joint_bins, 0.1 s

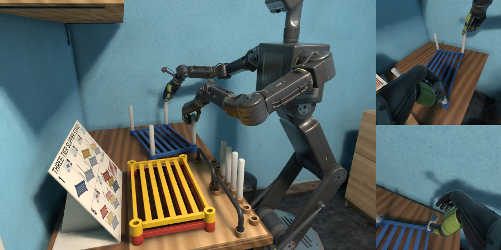R joints 31 65 -29 100 27 -91 115, 497 -525 201, 38 -1 -92, 0 -100 1, 46, tips 15 16 124, 21 77 125, 4 77 125, -13 77 122, -28 80 109. L joints 67 15 -84 98 52 -51 62, 422 -150 179, -24 -36 -90, -82 57 -1, 15, tips 15 -30 124, 21 -59 125, 4 -60 125, -13 -55 122, -28 -56 109. Torso joints 460. Base. Camera 737 1049 591, -22 -92 -34, -97 24 -2

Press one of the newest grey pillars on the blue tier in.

131 128 128 123 130 128 121 124 128 128 128 128 128 128 128 128 128 128 128 128 128 128 128 128 128 128 128 128 128 128 0 127 129 128 128 128 128 128 128 128 128 128 128 128 128 128 128 128 128 128
